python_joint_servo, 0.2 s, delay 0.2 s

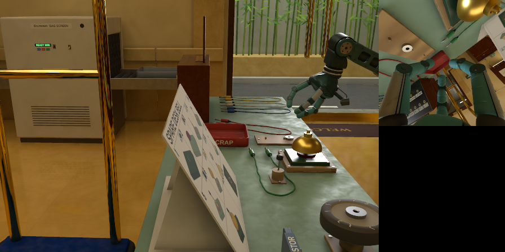R joints 43 16 99 -10 -107 -14, 429 -356 1013, 52 -51 -69, 66 -28 70, 37, tips 0 -27 153, 23 13 153, -23 13 153. Torso joints 830. Base. Camera 1582 106 1323, -75 -59 -29, -62 78 0
arm.servo_j([0.752, 0.274, 1.722, -0.183, -1.866, -0.237])
arm.gripper.move(0.037)
arm.move_thumb(0.000, -0.027, 0.153)
arm.move_index(0.023, 0.013, 0.153)
arm.move_middle(-0.023, 0.013, 0.153)
torso.move(0.830)
base.move(0.000, 0.000, 0.000)

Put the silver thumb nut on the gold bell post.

arm.servo_j([0.732, 0.371, 1.511, -0.628, -1.769, -1.005])
arm.move_index(0.023, 0.014, 0.153)
